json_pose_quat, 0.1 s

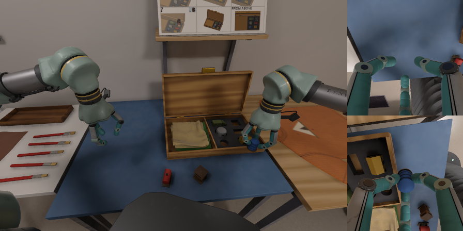R 516 -189 110, -5 -5 -100, -96 28 4, 26, tips 0 -19 146, 19 11 146, -19 11 146. L 363 330 161, 0 0 -100, 69 -73 0, 39, tips 0 28 146, 24 -14 146, -24 -14 147. Base. Head 15 40. Camera 107 23 526, 74 20 -64, 26 -97 0
{"right": {"position": [0.516, -0.189, 0.110], "rotation": [0.036, 0.598, -0.801, 0.004], "gripper": 0.026, "thumb": [0.000, -0.019, 0.146], "index": [0.019, 0.011, 0.146], "middle": [-0.019, 0.011, 0.146]}, "left": {"position": [0.363, 0.330, 0.161], "rotation": [0.001, -0.930, -0.369, -0.001], "gripper": 0.039, "thumb": [0.000, 0.028, 0.146], "index": [0.024, -0.014, 0.146], "middle": [-0.024, -0.014, 0.147]}, "base": [0.000, 0.000, 0.000], "head": [0.261, 0.697]}

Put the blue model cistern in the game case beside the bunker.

{"right": {"position": [0.544, -0.127, 0.110], "rotation": [0.037, 0.627, -0.778, 0.006], "gripper": 0.011, "thumb": [0.000, -0.011, 0.143], "index": [0.008, 0.005, 0.141], "middle": [-0.009, 0.005, 0.141]}, "left": {"thumb": [0.000, 0.027, 0.146]}}
